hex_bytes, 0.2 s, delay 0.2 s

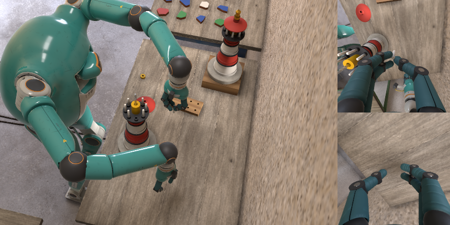R 45 1371 640, 0 100 0, 57 0 82, 30, tips 0 -24 145, 12 23 146, -12 23 147. L 71 1165 851, -3 100 6, 86 6 -50, 0, tips 0 8 146, 12 -10 147, -12 -7 146. Base. Camera 1504, 4 82 58, 100 -4 0

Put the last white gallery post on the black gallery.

800800800800800800C468008008008008008008008008006BC62A7BD8097F97ECFFF800800800800800800800800800800800800
